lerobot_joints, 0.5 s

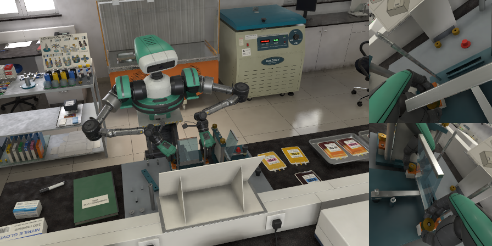R joints 68 43 -74 120 60 -60 27, 416 9 81, -10 7 -99, 64 77 0, 20, tips 15 29 124, 24 63 126, 6 64 125, -10 42 56, -22 42 51. L joints 80 69 -86 136 45 -80 82, 416 193 82, -9 -2 -100, -98 -19 10, 26, tips 19 -25 125, 23 -67 125, 5 -66 125, -10 -43 56, -22 -42 51. Torso joints 239. Base. Camera 1816 -170 1187, -84 15 -52, 21 98 -4
{"right_j1.pos": 68.2, "right_j2.pos": 43.0, "right_j3.pos": -74.2, "right_j4.pos": 119.6, "right_j5.pos": 60.0, "right_j6.pos": -59.7, "right_j7.pos": 26.7, "right_grip.pos": 20, "right_thumb_x.pos": 15.3, "right_thumb_y.pos": 28.7, "right_thumb_z.pos": 124.0, "right_index_x.pos": 24.4, "right_index_y.pos": 62.9, "right_index_z.pos": 125.9, "right_middle_x.pos": 6.2, "right_middle_y.pos": 63.9, "right_middle_z.pos": 125.1, "right_ring_x.pos": -9.9, "right_ring_y.pos": 42.3, "right_ring_z.pos": 55.9, "right_little_x.pos": -21.8, "right_little_y.pos": 41.7, "right_little_z.pos": 51.0, "left_j1.pos": 79.8, "left_j2.pos": 68.6, "left_j3.pos": -86.2, "left_j4.pos": 135.5, "left_j5.pos": 45.2, "left_j6.pos": -80.0, "left_j7.pos": 82.3, "left_grip.pos": 27, "left_thumb_x.pos": 18.9, "left_thumb_y.pos": -25.5, "left_thumb_z.pos": 124.6, "left_index_x.pos": 23.0, "left_index_y.pos": -67.1, "left_index_z.pos": 125.2, "left_middle_x.pos": 5.1, "left_middle_y.pos": -65.5, "left_middle_z.pos": 125.1, "left_ring_x.pos": -10.4, "left_ring_y.pos": -43.3, "left_ring_z.pos": 55.6, "left_little_x.pos": -21.9, "left_little_y.pos": -41.6, "left_little_z.pos": 50.8, "t1.pos": 238.9, "forward.pos": 0.0, "left.pos": 0.0, "turn_left.pos": 0.0}

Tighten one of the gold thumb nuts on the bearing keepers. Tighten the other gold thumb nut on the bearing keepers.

{"right_j1.pos": 64.4, "right_j2.pos": 39.6, "right_j3.pos": -73.8, "right_j4.pos": 126.1, "right_j5.pos": 37.8, "right_j6.pos": -75.0, "right_j7.pos": 62.3, "right_grip.pos": 4, "right_thumb_x.pos": 17.2, "right_thumb_y.pos": 43.4, "right_thumb_z.pos": 119.8, "right_index_x.pos": 21.7, "right_index_y.pos": 52.7, "right_index_z.pos": 121.8, "right_middle_x.pos": 5.8, "right_middle_y.pos": 56.8, "right_middle_z.pos": 122.1, "right_ring_x.pos": -10.0, "right_ring_y.pos": 42.5, "right_ring_z.pos": 55.6, "right_little_x.pos": -21.4, "right_little_y.pos": 41.5, "right_little_z.pos": 51.1, "left_j1.pos": 78.4, "left_j2.pos": 61.3, "left_j3.pos": -84.7, "left_j4.pos": 133.5, "left_j5.pos": 44.4, "left_j6.pos": -94.9, "left_j7.pos": 101.6, "left_grip.pos": 8, "left_thumb_x.pos": 15.4, "left_thumb_y.pos": -31.0, "left_thumb_z.pos": 123.5, "left_index_x.pos": 24.0, "left_index_y.pos": -62.3, "left_index_z.pos": 125.2, "left_middle_x.pos": 6.1, "left_middle_y.pos": -66.0, "left_middle_z.pos": 125.0, "left_ring_x.pos": -10.4, "left_ring_y.pos": -40.3, "left_ring_z.pos": 66.6, "left_little_x.pos": -20.9, "left_little_y.pos": -38.6, "left_little_z.pos": 59.8, "t1.pos": 238.9, "forward.pos": -0.1, "left.pos": 0.0, "turn_left.pos": 0.0}
